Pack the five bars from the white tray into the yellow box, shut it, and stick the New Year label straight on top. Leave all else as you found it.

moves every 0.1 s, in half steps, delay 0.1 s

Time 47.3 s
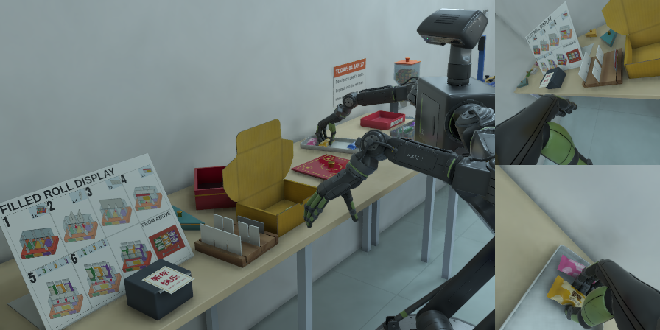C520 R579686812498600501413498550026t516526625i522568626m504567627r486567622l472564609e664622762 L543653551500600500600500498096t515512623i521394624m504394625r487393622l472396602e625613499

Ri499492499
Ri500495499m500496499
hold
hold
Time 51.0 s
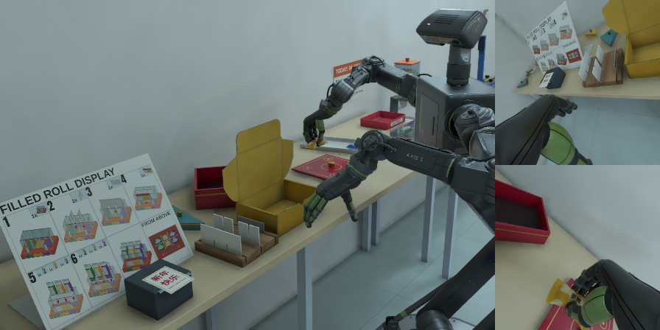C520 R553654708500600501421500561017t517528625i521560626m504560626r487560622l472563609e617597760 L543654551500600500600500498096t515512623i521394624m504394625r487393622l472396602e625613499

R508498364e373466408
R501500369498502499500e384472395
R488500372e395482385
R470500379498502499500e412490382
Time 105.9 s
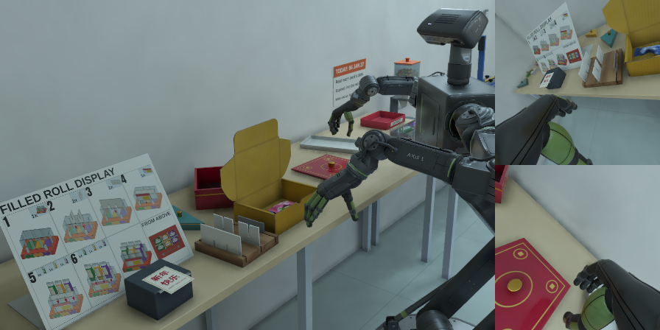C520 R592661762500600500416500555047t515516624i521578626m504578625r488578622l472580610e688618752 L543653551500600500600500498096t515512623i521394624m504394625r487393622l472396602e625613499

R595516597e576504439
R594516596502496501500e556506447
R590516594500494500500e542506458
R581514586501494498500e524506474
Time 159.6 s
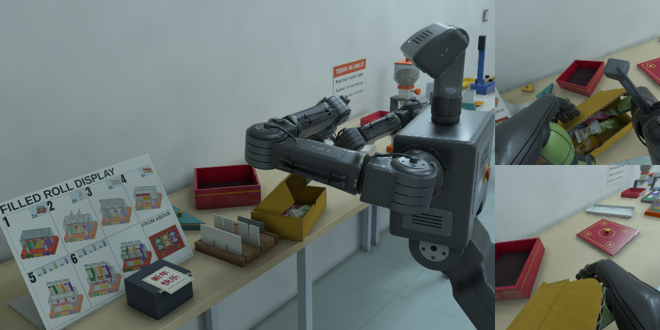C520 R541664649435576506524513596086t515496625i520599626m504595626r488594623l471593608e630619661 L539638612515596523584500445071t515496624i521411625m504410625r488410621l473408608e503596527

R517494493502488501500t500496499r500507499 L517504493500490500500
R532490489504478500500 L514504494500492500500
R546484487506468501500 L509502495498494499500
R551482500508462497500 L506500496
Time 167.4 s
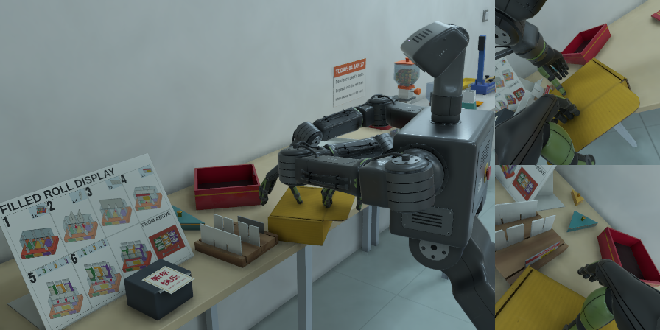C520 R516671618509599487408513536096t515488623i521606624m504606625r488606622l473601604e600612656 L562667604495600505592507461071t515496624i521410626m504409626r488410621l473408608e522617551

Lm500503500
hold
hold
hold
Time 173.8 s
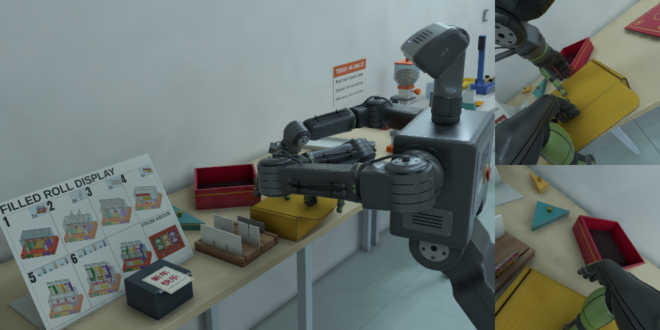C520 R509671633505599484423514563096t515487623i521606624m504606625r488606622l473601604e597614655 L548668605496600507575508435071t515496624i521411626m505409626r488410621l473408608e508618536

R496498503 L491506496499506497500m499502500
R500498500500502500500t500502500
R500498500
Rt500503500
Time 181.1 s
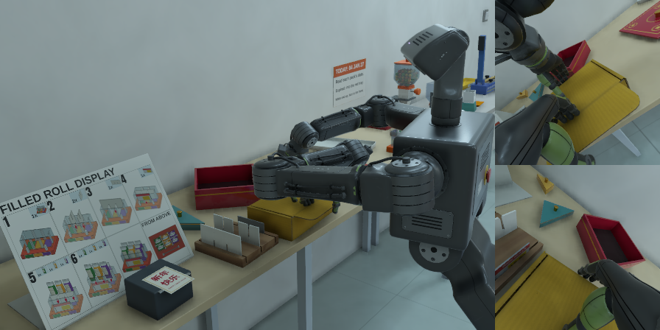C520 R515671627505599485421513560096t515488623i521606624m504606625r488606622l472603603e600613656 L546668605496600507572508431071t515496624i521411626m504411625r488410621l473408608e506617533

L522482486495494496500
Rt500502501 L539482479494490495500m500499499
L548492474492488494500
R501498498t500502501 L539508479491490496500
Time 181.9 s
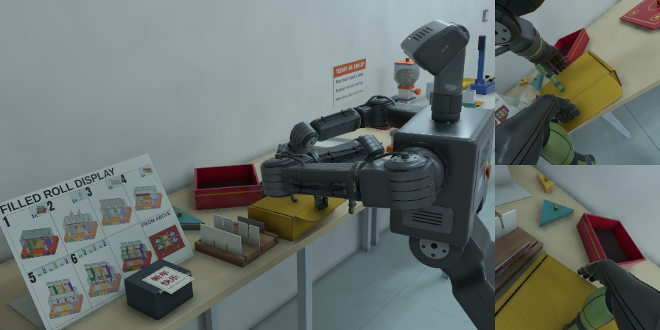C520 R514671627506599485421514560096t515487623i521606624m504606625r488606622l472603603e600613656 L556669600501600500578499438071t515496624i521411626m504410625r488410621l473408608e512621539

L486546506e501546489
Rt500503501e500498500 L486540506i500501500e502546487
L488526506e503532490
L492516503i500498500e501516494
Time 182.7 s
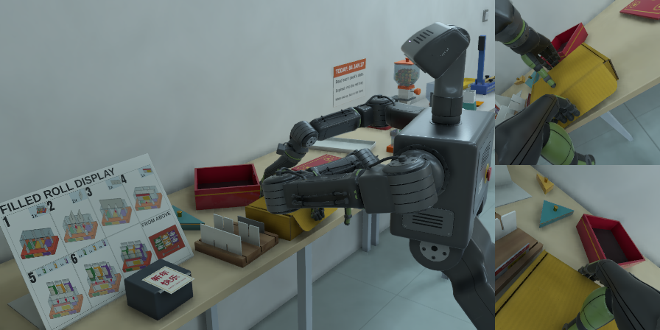C520 R514671628506599485421514560096t515489623i521607624m504607625r488607622l472603603e599613656 L554677602500600501578501438069t515496624i521412626m504413625r488410621l473408608e512629537

Li500497499
Lm500496500
Rt499500500m500499500 Lm500496500
R501504498i500497501 L493506501
R495504502 L489506504m500495500
R490504506 L483506507
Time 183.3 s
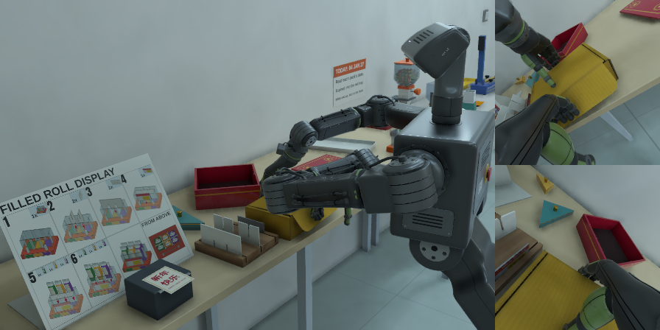C520 R514671628506599485421514560096t515488623i521607624m504607625r488607622l472603603e599613656 L553677602500600500578500438070t515496624i521410625m504412625r488410621l473408608e512629537

R487504509 L479506512i500499501
R488504507 L480506510
R491504505 L484504506
L491500500i501500500m500495500
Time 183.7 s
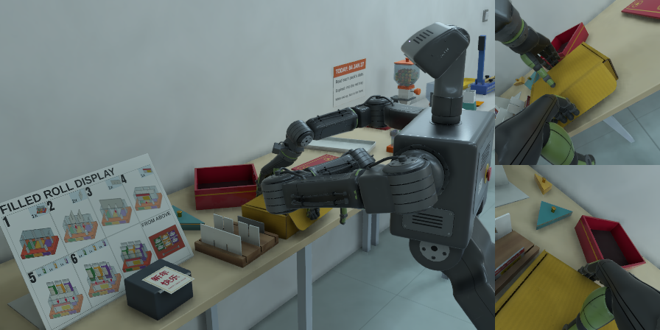C520 R511671630506599485421514560096t515488623i521606624m504607625r488607622l472603603e597613655 L550678604500600500578500438071t515496624i521410626m504411625r488410621l473408608e511629537

R501504498 L500492496
L510476489
L517462484499498497500
L527454475i500499500
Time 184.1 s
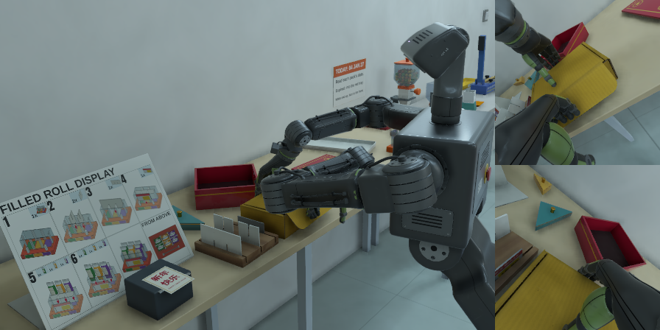C520 R510671631506599485421514560096t515487623i521606624m504606625r488607622l472603603e597613655 L551675603501600500578499438071t515496624i522411626m504409625r488410621l473408608e511628537

L536454471500500500500m500499501e506472516
R502500496500500500500 L535464473i499501500m500503500e505464518
R499498497497500496500 L524478478m500504500e503468512
R496494498493498492500i499498500 L513490486e503482508
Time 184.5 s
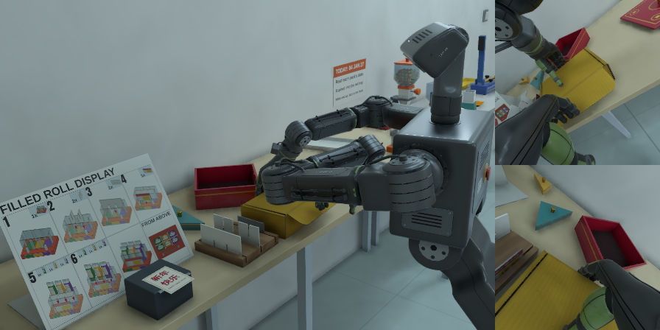C520 R510671631506599485421514560096t515487623i521605624m504606625r488607622l472603603e597613655 L557667598501600500579499438073t515496624i521410626m504407626r488410621l473408608e512623540

R494490499491496487500t500502501
R493488501488496483500
R491486500486498482500i500499500
R492488498486498482500i501502500
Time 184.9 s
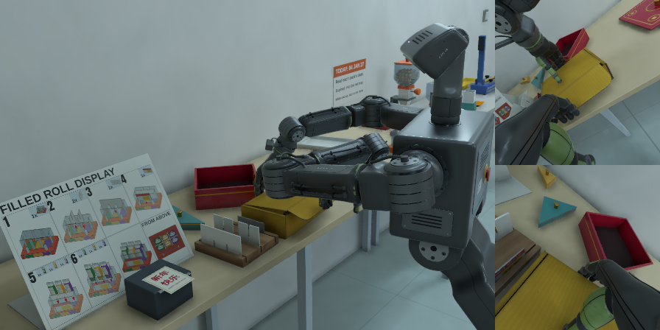C520 R510670631515596478422526557096t515488623i520603624m504606625r488607622l472603603e594612654 L559666597501600499579499438071t515496624i521411626m504410625r488410621l473408608e513621541

R494488499487496485500
R496490500492498489500
R498494499496500494500
R499496497499500497500t500499500
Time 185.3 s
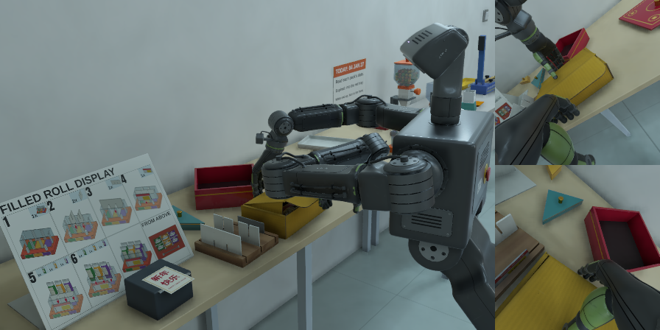C520 R508668631527591469425540552096t515489623i521606624m504606625r488607622l472603603e589612651 L559666597501600499579499438071t515496624i521411626m504410625r488410621l473408608e513621541

hold
R501498498500500500500
hold
hold
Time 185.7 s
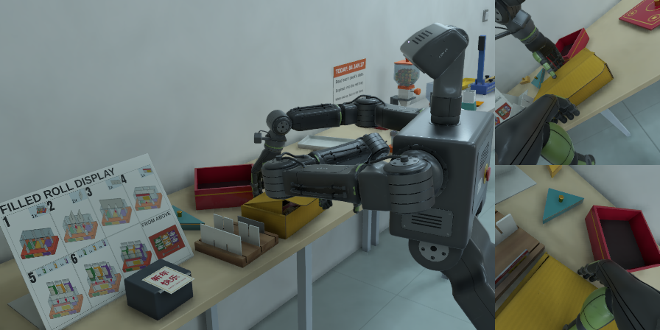C520 R508668631528591469425541552096t515488623i521605624m504606625r488607622l472603603e589612651 L559666597501600499579499438071t515496624i521411626m504410625r488410621l473408608e513621541

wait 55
Rt501500500
hold
hold
hold
Rt499500500
hold
hold
hold
L497498501
L493498505
R499496497499498497500 L487500509
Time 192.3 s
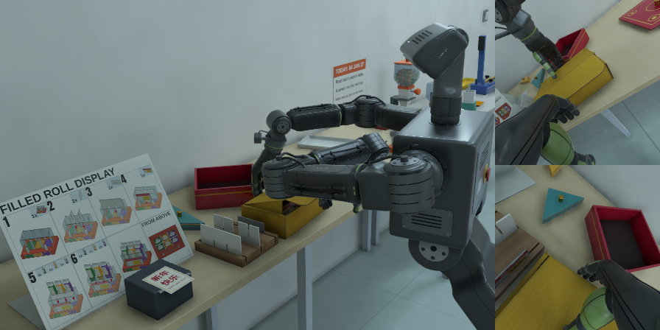C520 R508668631528591469425541552096t515488623i521605624m504606625r488607622l472603603e589612651 L558666598501600499579499438071t515496624i521411626m504410625r488410621l473408608e512621541

R499496497496498494500 L482502514
R496494498494498490500 L479508516
R496492498491498487500 L477512516
R497494496489496486500 L475514515m500495500
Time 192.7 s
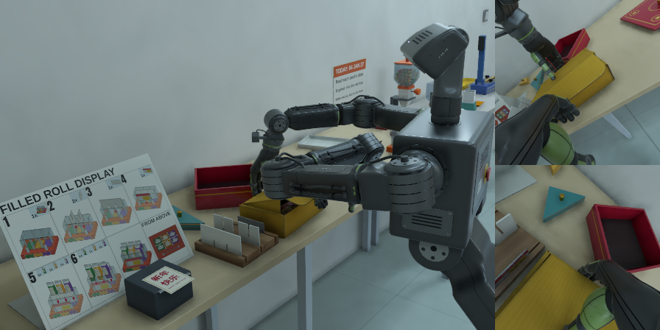C520 R508667632531589467426545550096t515488623i521608623m504609625r488607621l472603603e587611649 L555667600501600499579499438069t515496624i521411626m504414626r488410621l473408608e512621540

R498494495489496486500e476496482 L475514515
R500494496491498487500i500496501m500495501 L474512516m500493499
R500494496491498487500i499495502m500494502 L474508516m500492499
R500496496492498489500r500498501 L474504516m500492499
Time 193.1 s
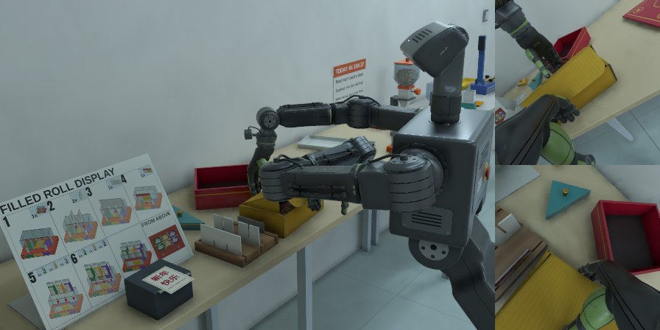C520 R507666632541583461430556545096t515488623i521608623m504609624r488608621l472603603e580611645 L550671605501600499579499438069t515496624i521411626m504414625r488410621l473408608e511621538

R500496496494498490500i500495502m501494502r500498501 L473496518m500493500
R502496496495498491500i500495502m501494501 L473492518m499494500
R502498496496500494500t501501500 L475492515
R503498495m500495501r500501500 L481492511
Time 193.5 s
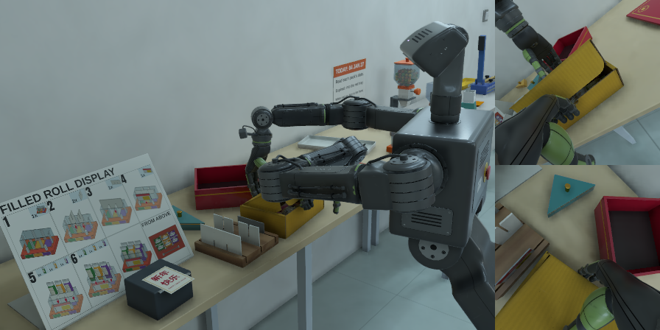C520 R506665632546578458433561542096t515486622i521606624m504607626r488606622l472603603e577611643 L546671608501600499579498438071t515496624i521411626m504411625r488410621l473408608e510621537

Rm500495501 L488492506
Rt500502501 L492494503
Lm501494500
Rt500503501
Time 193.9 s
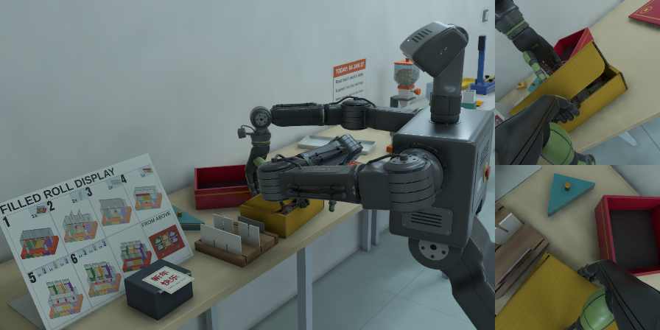C520 R506665632546578458434562542096t515487623i521606624m504607625r488607622l472603603e577611642 L544670610501600499579498438070t515496624i521411626m503412625r488410621l473408608e510621537

hold
Lm500493499
Rt501503501 Lm500492499
hold
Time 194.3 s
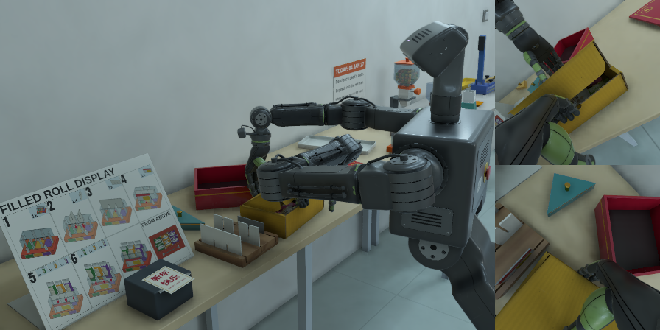C520 R506665632546578457434562542096t515487623i521606624m504607625r488607622l472603603e577611642 L543670610501600499579499438070t515496624i521411626m504412625r488410621l473408608e510621537

Rm500494500
hold
Lm500492500
Rm499494501
Rt501503501 Lm500491500
Rt501504501
hold
Ri500497501
Rt501504501
hold
Rt501504501
Rt501503500m500493502
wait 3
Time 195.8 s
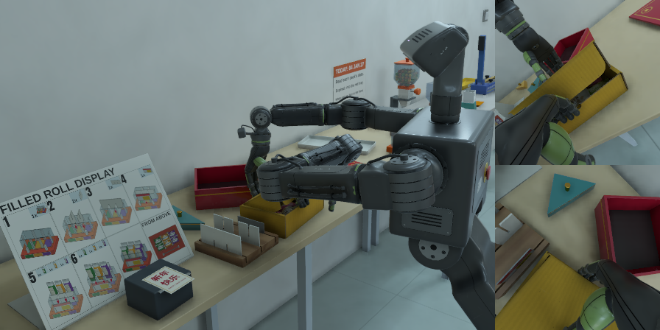C520 R506664632546578458434562542096t516490623i521606624m504607625r488607622l472603603e577610642 L543670610501600499579499438070t515496624i521411626m504411625r488410621l473408608e510620537

hold
Rt500502500
hold
Rt499502501
Rm501492501 Lm499491499
hold
Rt499502500
hold
Lm500491499
hold
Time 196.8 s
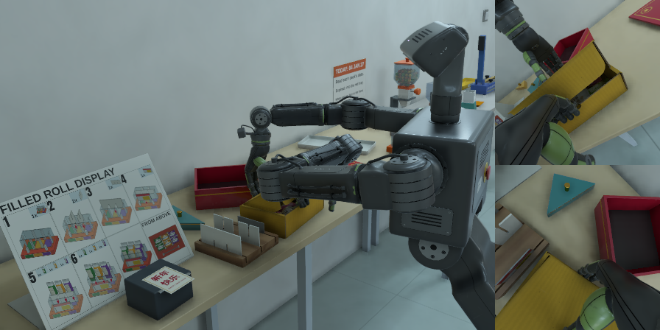C520 R506664632546578458434562542096t516490623i521606624m504606625r488607622l472603603e577610642 L544670610501600499579499438071t515496624i521411626m504411625r488410621l473408608e510621537

hold
hold
hold
hold
Rt498502501 Lm500492500
hold
hold
Rm500493500
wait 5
Rm500493502
hold
hold
hold
hold
Ri500498500
hold
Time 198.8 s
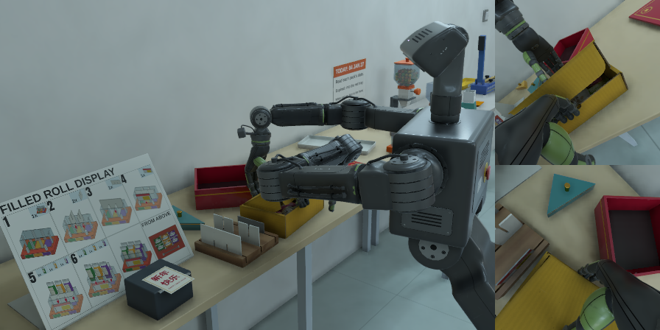C520 R506664632546578458434562542096t515491623i521606624m504606625r488607622l472603603e577610642 L543670610501600499579499438071t515496624i521411626m504411625r488410621l473408608e510620537

Rt499501500
Ri500497501
Ri500496501m500493501
Ri500494502 Lm499492500
Ri500493502
Ri500491502
Rt500501500i500489503
Ri499488503 Lm500492500
Ri499486504
Ri499488503
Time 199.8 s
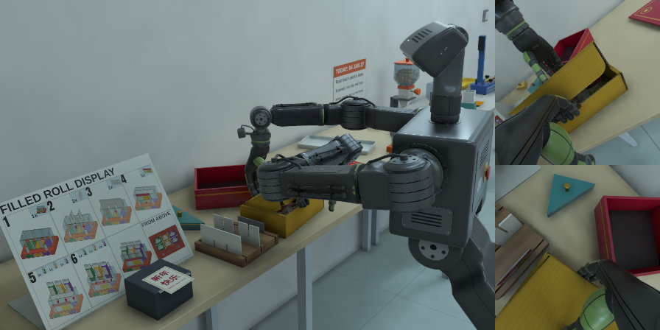C520 R506665632546578458434562542096t515491623i521603625m504605625r488607622l472603603e577610642 L543670610501600499579499438070t515496624i521411626m504411625r488410621l473408608e510620537

Rt500501500m500495501
Rm500496501
Rm500497501
Lm500490500
Rm500498500
hold
Lm499490500
Rm500499500
Lm499489499
Rm500499500
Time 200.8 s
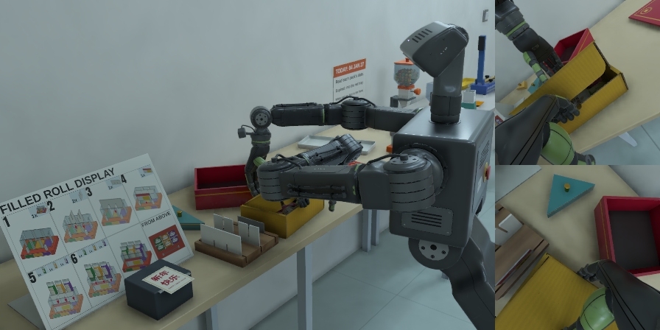C520 R506665632546578458434562542096t515492623i521602625m504606626r488607622l472603603e577610642 L544670610501600499578499438070t515496624i521411626m504411625r488410621l473408608e510620537

Rm500499500
Rm500499500
Rm500500501
Rm500500501
hold
Rm500500499 Lm500489499
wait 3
R505502494502498501500 L494500504505496507500m499489499
R505502494505498504500t501500500 L494504508511494514500
R507504495506498510500 L496508509514494518500m499488500e509514509
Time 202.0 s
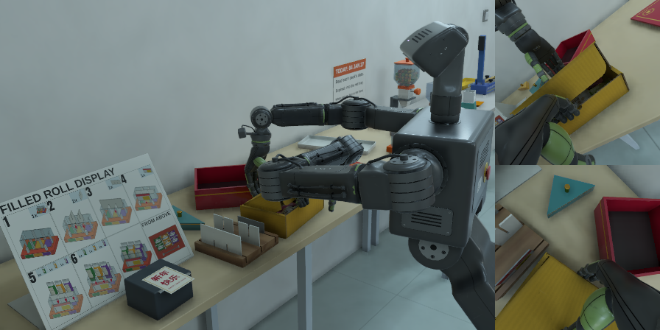C520 R506665633544580459432560543096t515492623i521602625m504606625r488607622l472603603e578610643 L543670611496600503580505440070t515496624i521411626m504412625r488410621l473408608e511621538

R508506493507496512500i500489502 L497510510515496520500e514528509
R509506491509498513500 L497508505512496517500m500487500e513530506
R511508487511500514500 L499504502508498511500e508524502
R512510488513502515500e532498522 L503500493504500506500e505522498
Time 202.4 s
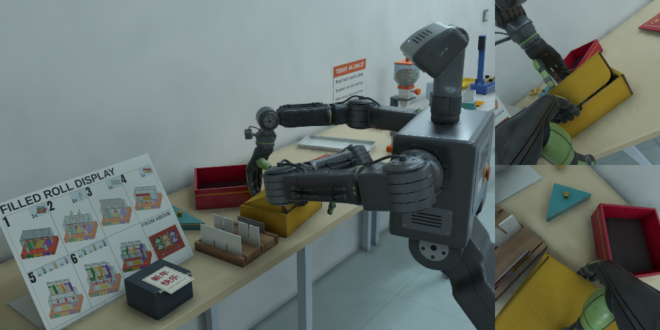C520 R506666633537586465427550545096t515492623i521603625m504606625r488607622l472603603e582611646 L543672613485598511580519443070t515496624i521411626m504412625r488410621l473408608e513625540

R513510491514502518500 L511494487m500487500e505518498
R513510491515502520500i499488503 L522484482497500496500m500488500
R513514491516502523500i499491502 L531476477495500491500
R512516493517504524500 L535470474494500490500m500495499e501488507
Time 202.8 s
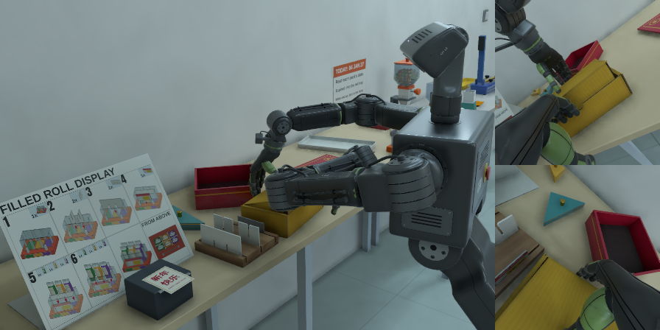C520 R507669632522594475420532551096t516490623i521595627m504606625r488607622l472603603e591611652 L547669609486598510580517442075t515496624i521411626m504401626r488410621l473408608e514628540

R510514494517504524500 L535468473494500490500m500499500e505476513
R508512493516502523500i499498500 L535462473494500490500m500508500e503472512
R508510493515502520500 L533462474495500493500m500510500e501466512
R505510494511502514500i500499500 L525468481496500494500m500509500e503462512
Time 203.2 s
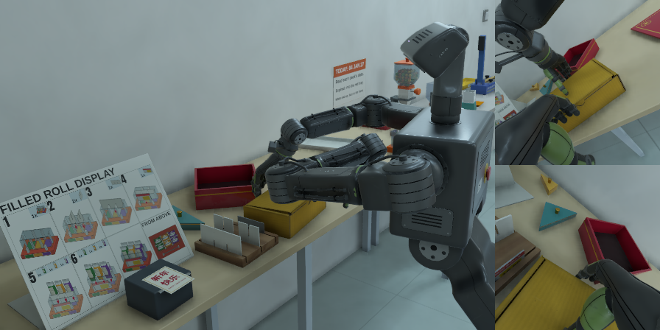C520 R508671631507599485418515555093t516491623i520592627m504606625r488607622l472603603e596612654 L554663604492599506581510442074t515496624i521411626m504404625r488410621l473408608e515624542

R504506495506500510500i500500501 L517478488497500496500e499474506
R502504496504500506500i500501500 L508488493m500502500e502484505
Ri501510498 Le501492503
Rt500502501i501511497
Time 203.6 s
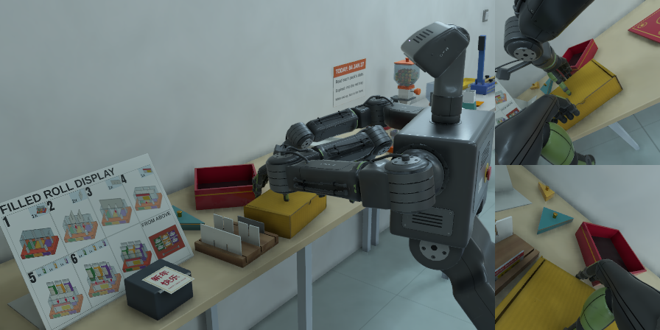C520 R509671631501599489418507556094t516490623i520593628m504606625r488607622l472603603e598613655 L557660602494600505581508442071t515496624i521411626m504410625r488410621l473408608e515618544

Ri501513496
hold
R504506497i500503499
Rt500503500
